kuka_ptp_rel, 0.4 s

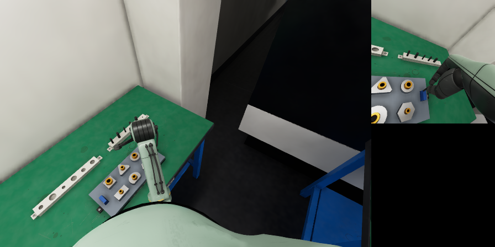R joints 6 11 123 3 -96 -4, 589 -25 145, 1 0 -100, 100 -2 1, 0, tips 20 44 148, 22 66 150, 8 53 82, -13 49 73. Torso joints 664. Base. Camera 100 -31 819, 58 -26 -77, -41 -91 0

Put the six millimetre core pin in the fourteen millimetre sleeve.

PTP_REL {A1 -0.22, A2 -7.56, A3 9.14, A4 0.81, A5 -1.74, A6 -0.81}
